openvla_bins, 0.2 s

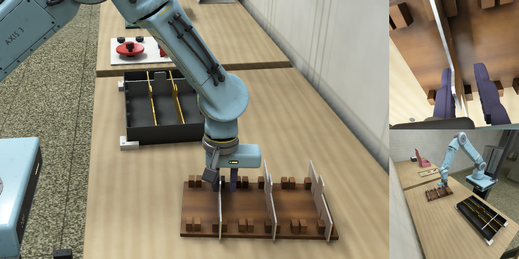R 49 111 973, -1 87 49, 100 2 -1, 22. Base. Camera 635, 1 -87 -49

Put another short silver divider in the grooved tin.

128 128 128 128 128 128 0 128 128 128
